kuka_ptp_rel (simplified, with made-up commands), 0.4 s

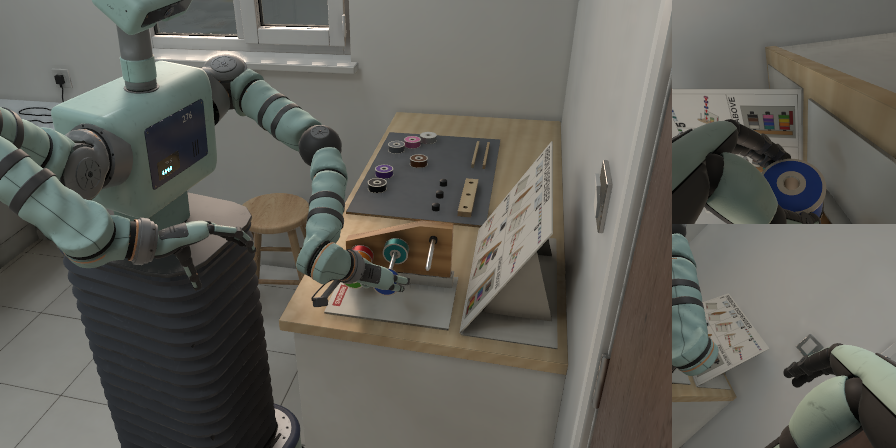R joints 9 137 -29 127 -113 -39 -121, 398 -304 339, 35 36 -87, 61 61 50, 81, tips 13 -10 103, 18 89 104, 3 90 105. L joints 82 4 -91 57 90 -133 114, 519 49 99, -15 74 -66, -98 -17 4, 50, tips 13 -12 104, 18 -76 107, 3 -73 105. Torso joints 291. Base. Camera 923 -945 875, -39 77 -51, 90 43 -5

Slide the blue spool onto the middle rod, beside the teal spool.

R: PTP_REL {A1 -0.06, A2 -0.04, A3 -0.01, A4 -0.09, A5 -0.05, A6 -0.08, A7 0.06}
L: PTP_REL {A1 -0.85, A2 9.51, A3 -1.62, A4 13.32, A5 2.93, A6 -3.37, A7 6.49}
L: GRIP(35.4)
